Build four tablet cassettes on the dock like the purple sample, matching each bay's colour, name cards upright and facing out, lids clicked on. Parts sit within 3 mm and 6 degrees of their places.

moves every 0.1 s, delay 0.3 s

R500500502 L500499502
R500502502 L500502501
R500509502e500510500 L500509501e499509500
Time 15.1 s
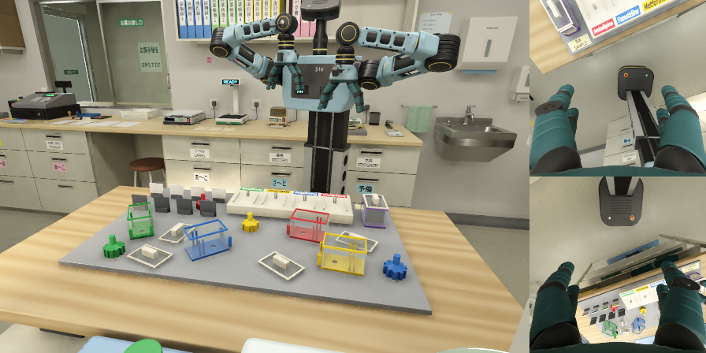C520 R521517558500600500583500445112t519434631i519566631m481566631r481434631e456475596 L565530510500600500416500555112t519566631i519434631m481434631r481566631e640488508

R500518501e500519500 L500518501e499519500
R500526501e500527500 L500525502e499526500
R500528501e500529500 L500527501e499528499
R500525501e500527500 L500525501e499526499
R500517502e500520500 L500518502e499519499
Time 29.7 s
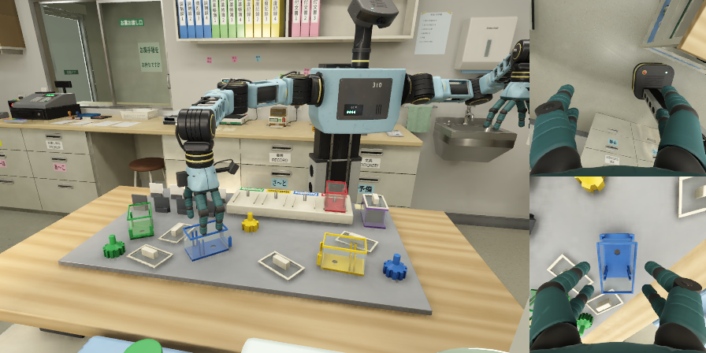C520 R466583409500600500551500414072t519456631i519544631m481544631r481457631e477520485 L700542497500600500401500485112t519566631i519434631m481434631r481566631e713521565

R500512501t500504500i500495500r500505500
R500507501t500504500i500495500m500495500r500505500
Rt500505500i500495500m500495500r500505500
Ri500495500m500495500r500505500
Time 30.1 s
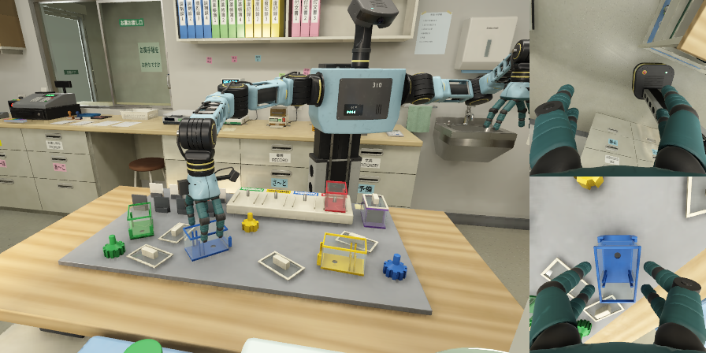C520 R466589410500600500551500414066t519458631i519541631m481541631r481459631e478522485 L700542497500600500401500485112t519566631i519434631m481434631r481566631e713521565

Rt500505500i500495500m500495500r500505500
Rt500505500i500499500m500499500r500501500
Rt500503500i500496500m500496500r500504500
Rt500508499i500486498m500486498r500514498
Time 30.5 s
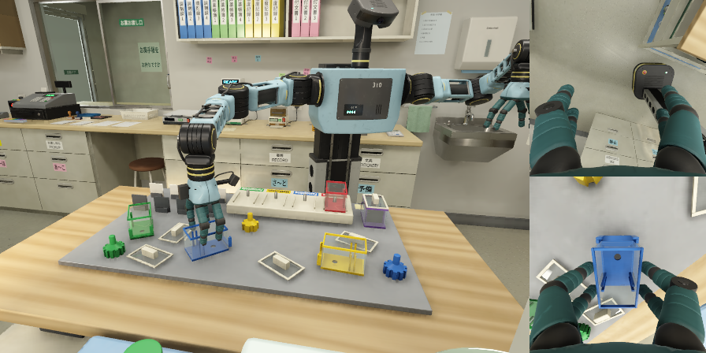C520 R466590410500600500551500414057t519463631i519536631m481536631r481464631e478523484 L700542497500600500401500485112t519566631i519434631m481434631r481566631e713521565

R500498501t500513497i500476495m500477495r500523495
R501492502t500515496i500474494m500474494r500525494
R504484505500498500500
R513471512500495500500m500476494
R525460520500491500500
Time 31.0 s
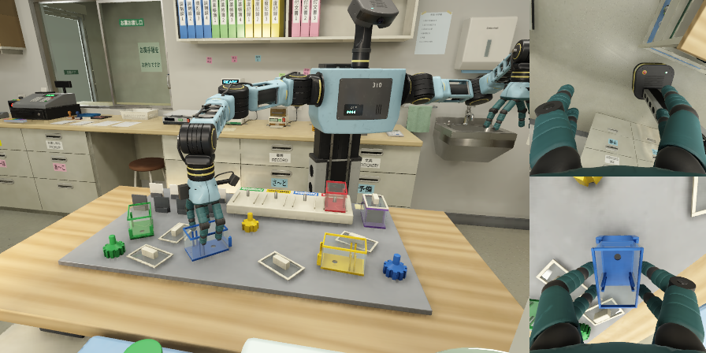C520 R466590410500600500551500414052t519466631i519534631m481534631r481466631e478523484 L700542497500600500401500485112t519566631i519434631m481434631r481566631e713521565

R540459532500485500500
R553466542500480500500
R563479550500477500500
R568489554501475499500
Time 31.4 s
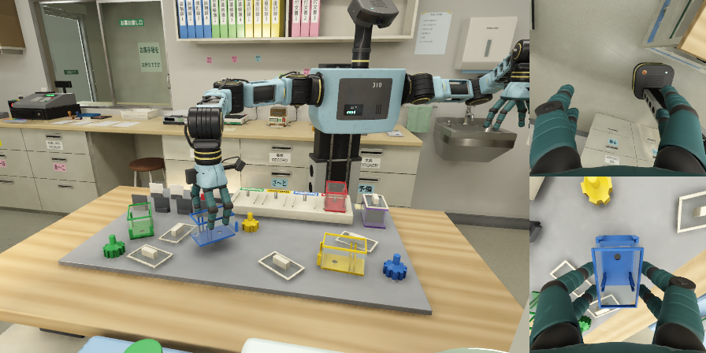C520 R471580414500600500557500418052t519466630i519534631m481534631r481466631e474520489 L700542497500600500401500485112t519566631i519434631m481434631r481566631e713521565

R570497556501474499500
R570499556502474499500
R570500556502474499500
R569500555502474499500
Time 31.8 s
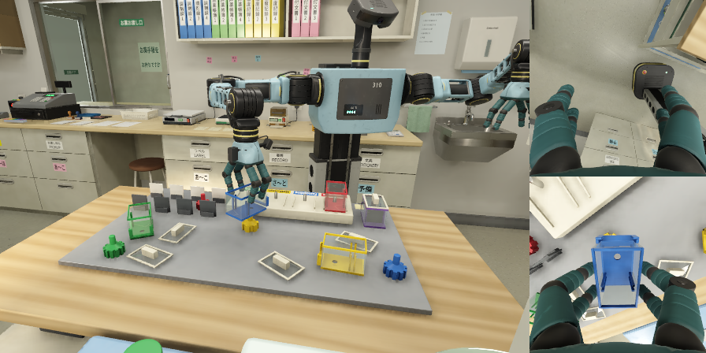C520 R496573432499600499580500439052t519466630i519534631m481534631r481466631e466518503 L700542497500600500401500485112t519566631i519434631m481434631r481566631e713521564

R564500551501476499500e502497494 Le501500500
R555500545501479499500
R541500534501484499500
R528500523501489499500
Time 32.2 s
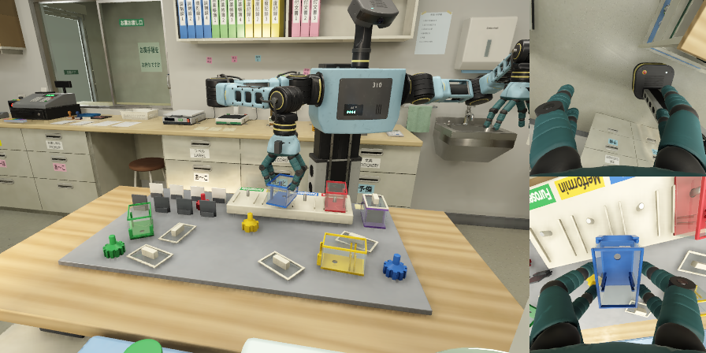C520 R517573448499600499593501463052t519466630i519534631m481534631r481466631e465518505 L700542497500600500401500485112t519566631i519434631m481434631r481566631e713521564

R515500513
hold
R501500502501499499500
hold
